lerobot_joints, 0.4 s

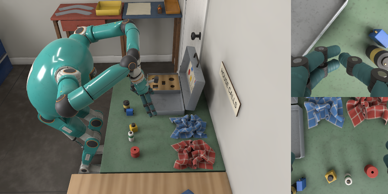R joints 112 108 -56 106 -80 89 -59, 507 -421 245, 40 -1 -92, -5 -100 -1, 126, tips 0 -75 146, 12 74 147, -12 74 147. L joints 137 21 -83 83 -78 76 -54, 446 -174 102, 10 -14 -98, -81 -58 0, 0, tips 0 7 145, 12 -7 147, -12 -7 147. Torso joints 355. Base. Camera 462 -1264 1014, 1 75 -66, 100 -4 -2
{"right_j1.pos": 111.8, "right_j2.pos": 108.0, "right_j3.pos": -56.0, "right_j4.pos": 105.7, "right_j5.pos": -79.9, "right_j6.pos": 89.2, "right_j7.pos": -58.6, "right_grip.pos": 100, "right_thumb_x.pos": 0.0, "right_thumb_y.pos": -74.9, "right_thumb_z.pos": 145.6, "right_index_x.pos": 11.5, "right_index_y.pos": 73.7, "right_index_z.pos": 146.7, "right_middle_x.pos": -11.5, "right_middle_y.pos": 73.7, "right_middle_z.pos": 146.7, "left_j1.pos": 136.6, "left_j2.pos": 21.4, "left_j3.pos": -83.3, "left_j4.pos": 83.2, "left_j5.pos": -77.9, "left_j6.pos": 76.4, "left_j7.pos": -53.5, "left_grip.pos": 0, "left_thumb_x.pos": 0.0, "left_thumb_y.pos": 7.3, "left_thumb_z.pos": 145.5, "left_index_x.pos": 11.5, "left_index_y.pos": -6.8, "left_index_z.pos": 146.6, "left_middle_x.pos": -11.5, "left_middle_y.pos": -6.8, "left_middle_z.pos": 146.6, "t1.pos": 354.7, "forward.pos": 0.0, "left.pos": 0.0, "turn_left.pos": 0.0}

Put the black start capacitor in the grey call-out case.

{"right_j1.pos": 111.8, "right_j2.pos": 108.1, "right_j3.pos": -56.0, "right_j4.pos": 105.8, "right_j5.pos": -79.8, "right_j6.pos": 89.1, "right_j7.pos": -58.6, "right_grip.pos": 100, "right_thumb_x.pos": 0.0, "right_thumb_y.pos": -74.9, "right_thumb_z.pos": 145.6, "right_index_x.pos": 11.5, "right_index_y.pos": 73.6, "right_index_z.pos": 146.8, "right_middle_x.pos": -11.5, "right_middle_y.pos": 73.6, "right_middle_z.pos": 146.8, "left_j1.pos": 138.9, "left_j2.pos": 18.9, "left_j3.pos": -82.9, "left_j4.pos": 85.5, "left_j5.pos": -77.8, "left_j6.pos": 76.5, "left_j7.pos": -45.2, "left_grip.pos": 12, "left_thumb_x.pos": 0.0, "left_thumb_y.pos": 22.2, "left_thumb_z.pos": 145.5, "left_index_x.pos": 11.5, "left_index_y.pos": -20.7, "left_index_z.pos": 146.7, "left_middle_x.pos": -11.5, "left_middle_y.pos": -20.7, "left_middle_z.pos": 146.7, "t1.pos": 354.7, "forward.pos": -0.1, "left.pos": -0.1, "turn_left.pos": 0.0}
